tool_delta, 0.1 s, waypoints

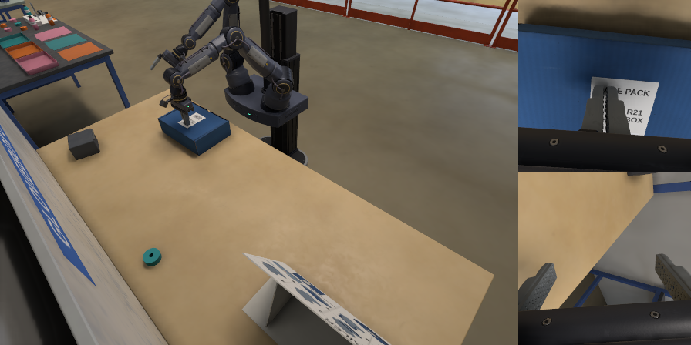R -565 686 1475, -72 58 -38, -51 -82 -26, 110. L -389 770 1142, 1 100 0, -74 1 68, 3. Base. Camera 1675, -4 70 71, 100 6 0

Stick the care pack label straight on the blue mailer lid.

R500500500 L499513497499502500537 B499500500
